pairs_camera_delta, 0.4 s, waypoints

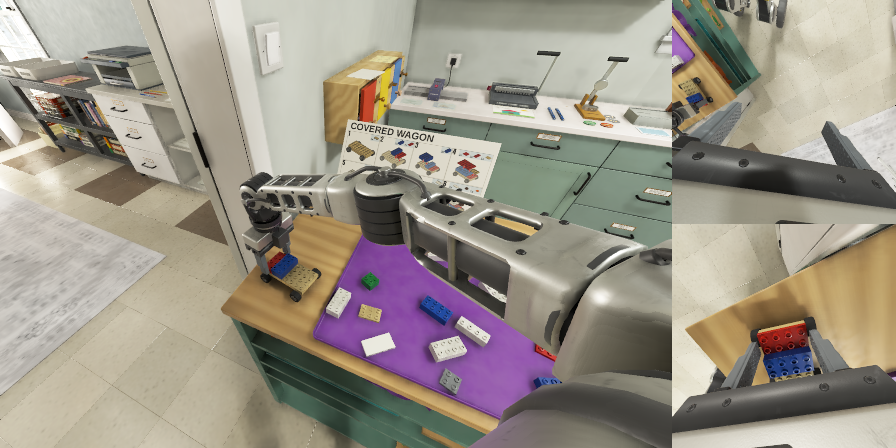R -152 89 663, 0 74 67, 56 -56 61, 67. L -395 42 159, 0 74 67, -91 27 -30, 110. Base. Head -24 42. Camera 560, 0 -74 -67

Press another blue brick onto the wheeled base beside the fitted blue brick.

R: position x=+19 y=-23 z=-37 rotation rx=+0.1 ry=+1.5 rz=+1.3 grip=-4 | L: position x=+0 y=+0 z=+1 | base forward=+0 left=+0 turn_left=+0.0
